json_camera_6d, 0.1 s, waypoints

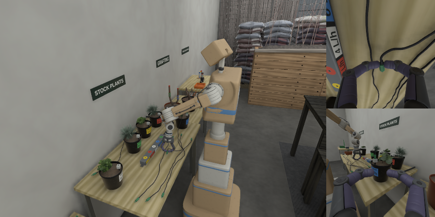R 409 -40 1934, -88 19 -44, -48 -35 81, 26, tips 0 -22 130, 0 21 131. L 33 358 1506, -7 95 30, 98 13 -18, 7, tips 0 14 129, 0 -9 130. Base. Camera 983, -5 -91 -42
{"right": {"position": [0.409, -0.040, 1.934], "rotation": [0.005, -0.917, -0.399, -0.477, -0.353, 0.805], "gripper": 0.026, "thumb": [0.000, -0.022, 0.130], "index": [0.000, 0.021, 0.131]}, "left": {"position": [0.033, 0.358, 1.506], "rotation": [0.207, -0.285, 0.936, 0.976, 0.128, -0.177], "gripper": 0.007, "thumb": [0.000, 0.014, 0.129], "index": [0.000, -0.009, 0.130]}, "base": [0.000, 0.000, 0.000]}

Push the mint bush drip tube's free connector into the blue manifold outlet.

{"right": {"position": [0.409, -0.040, 1.934], "rotation": [0.005, -0.917, -0.399, -0.476, -0.352, 0.805], "gripper": 0.026, "thumb": [0.000, -0.022, 0.130], "index": [0.000, 0.021, 0.131]}, "left": {"position": [0.032, 0.331, 1.540], "rotation": [0.159, -0.506, 0.848, 0.984, 0.149, -0.095], "gripper": 0.000, "thumb": [0.000, 0.007, 0.126], "index": [0.000, 0.002, 0.124]}, "base": [0.000, 0.000, 0.000]}
